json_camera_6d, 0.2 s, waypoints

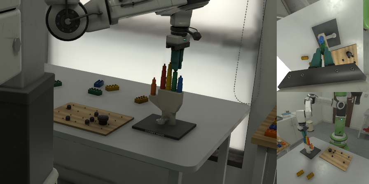R 146 -101 1719, -6 95 30, -60 20 -77, 14. Base. Camera 651, 6 -95 -29
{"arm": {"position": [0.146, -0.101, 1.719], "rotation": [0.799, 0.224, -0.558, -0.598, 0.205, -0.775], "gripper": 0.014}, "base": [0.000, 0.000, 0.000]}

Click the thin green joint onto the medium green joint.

{"arm": {"position": [0.145, -0.089, 1.722], "rotation": [0.809, 0.226, -0.543, -0.585, 0.206, -0.785], "gripper": 0.000}, "base": [0.000, 0.000, 0.000]}
